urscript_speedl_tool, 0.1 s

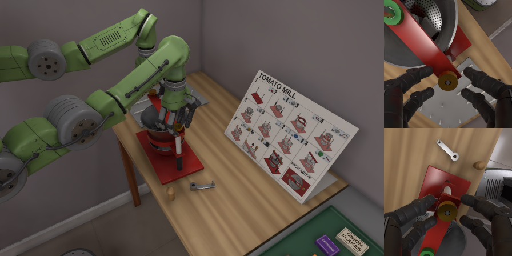R -49 573 675, -1 100 -1, -64 -1 -77, 36, tips 18 -26 146, 18 26 146, -18 26 147, -18 -26 146. L -152 571 884, 1 100 4, -97 0 23, 44, tips 18 30 147, 18 -30 147, -18 -29 147, -18 29 147. Base. Camera 794, 0 65 76, 100 0 0

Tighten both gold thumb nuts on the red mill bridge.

speedl(in_tool([0.000, 0.000, 0.000, 0.03, -0.01, -2.00]), a=5) # right
rq_move(182) # right
set_thumb([0.000, 0.000, 0.000]) # right
set_index([0.000, 0.000, 0.000]) # right
set_middle([0.000, 0.000, 0.000]) # right
set_ring([0.000, 0.000, 0.000]) # right
speedl(in_tool([0.006, 0.004, -0.002, -0.01, 0.10, -0.96]), a=5) # left
rq_move(167) # left
set_thumb([0.000, 0.000, 0.000]) # left
set_index([0.000, 0.000, 0.000]) # left
set_middle([0.000, 0.000, 0.000]) # left
set_ring([0.000, 0.000, 0.000]) # left
set_base([0.000, 0.000, 0.00])
